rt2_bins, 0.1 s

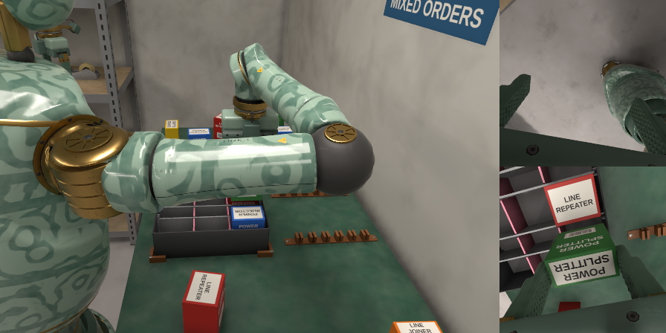R 427 -220 179, 0 0 -100, 74 -67 0, 69. L 339 461 232, 0 0 -100, 0 -100 0, 110. Base. Camera -82 -654 558, 67 56 -49, 66 -75 5

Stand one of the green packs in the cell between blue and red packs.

0 128 128 126 128 128 128 107 128 128 128 128 128 128 0 128 128 128
